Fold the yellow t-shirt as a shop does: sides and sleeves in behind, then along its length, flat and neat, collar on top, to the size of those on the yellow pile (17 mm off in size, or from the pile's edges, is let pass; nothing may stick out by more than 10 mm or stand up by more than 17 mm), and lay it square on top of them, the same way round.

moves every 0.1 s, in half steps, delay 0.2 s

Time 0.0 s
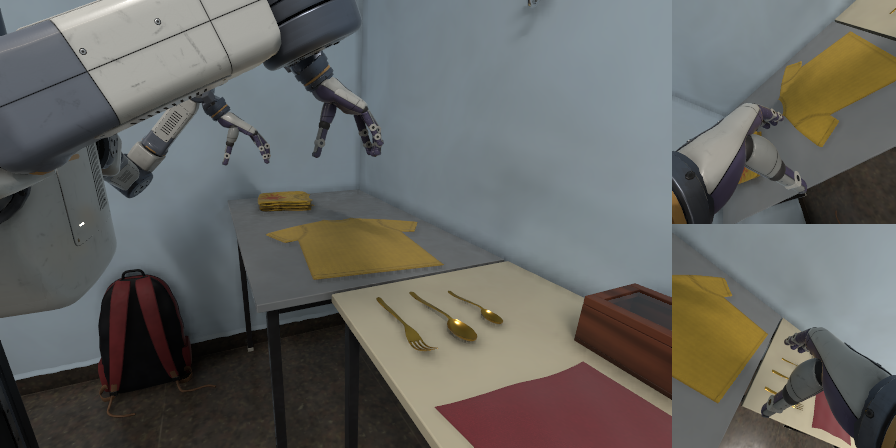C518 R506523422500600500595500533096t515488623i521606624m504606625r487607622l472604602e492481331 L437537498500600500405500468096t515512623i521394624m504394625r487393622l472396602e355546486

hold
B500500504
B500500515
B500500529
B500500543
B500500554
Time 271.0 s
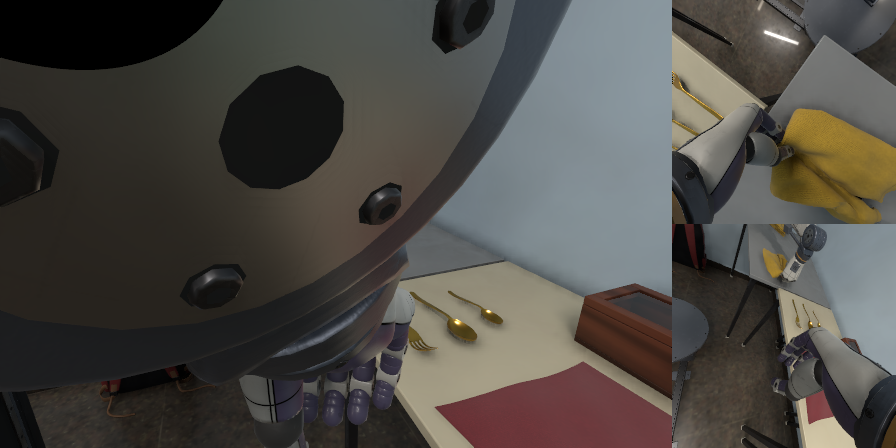C518 R497550285500600500519500598027t515526625i521568626m504568626r488568621l473570609e427505219 L497587425497571570495430571000t515462626i522449626m503451626r487453621l473451610e447539468

hold
hold
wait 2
L502500497500502500500 B500500501
L504500495 B500500503
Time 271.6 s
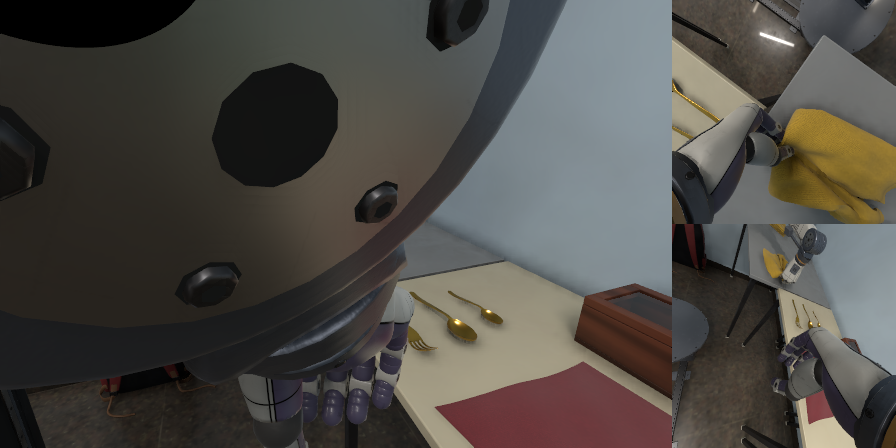C518 R497550285500600500519500598027t515526625i521568626m504568626r488568621l473570609e427505219 L497588425496571571496429571000t515462626i522449626m503451626r487453621l473451610e447539468

L506500492500502500500 B500500505
L506500489500502500500 B500500507
L508500486500504500500 B500500509
L509500484500504500500 B500500510
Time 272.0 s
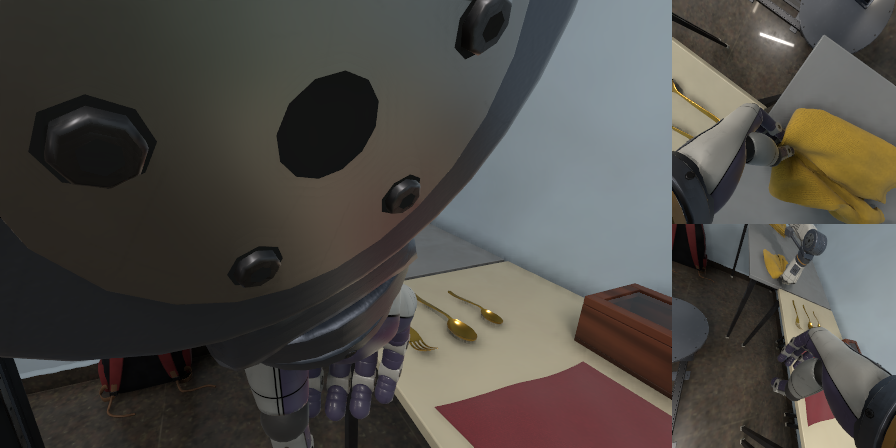C518 R498550287500600500518500598027t515526625i521568626m504568626r488568621l473570609e428505219 L497588424496571570496429571000t515462626i522449626m503451626r487453621l473451610e447539467

L512500481500506500500 B500500511
L513500480500506500500 B500500512
L514500478500506500500 B500500514
L514500475500506500500 B500500516
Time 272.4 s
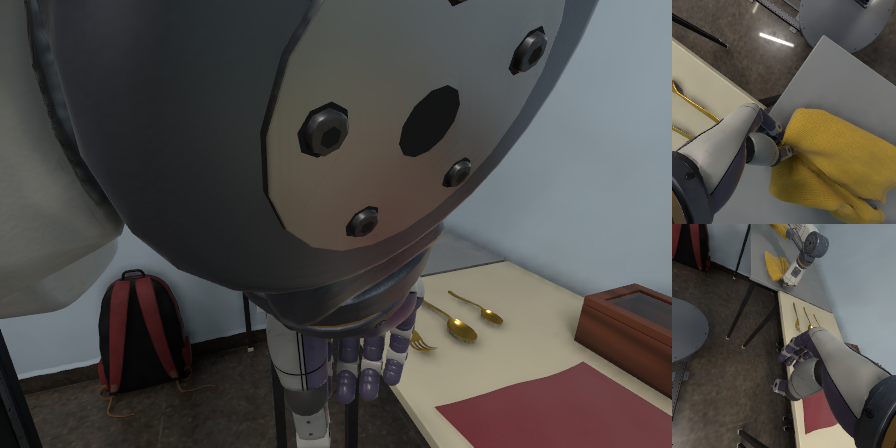C518 R499550290500600500515500599027t515526625i521568626m504568626r488568621l473570609e432505220 L497588424496571571497429571000t515462626i522449626m503451626r487453621l473451610e446539466

L515500474500506500500 B500500517
L517500470500508500500 B500500518
L519500469500508500500 B500500519
L520500467500508500500 B500500520
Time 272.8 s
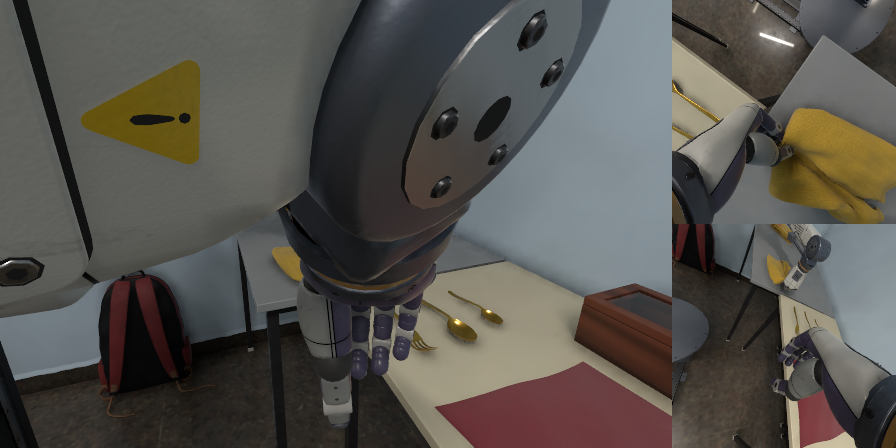C518 R502550296500600500510500600027t515526625i521568626m504568626r488568621l473570609e438505223 L497588425496571571496429571000t515462626i522449626m503451626r487453621l473451610e444539465

L520500467500508500500 B500500520
L519500464500510500500 B500500521
L521500463501510498500 B500500522
L522500461500510497500e525494471 B500500523
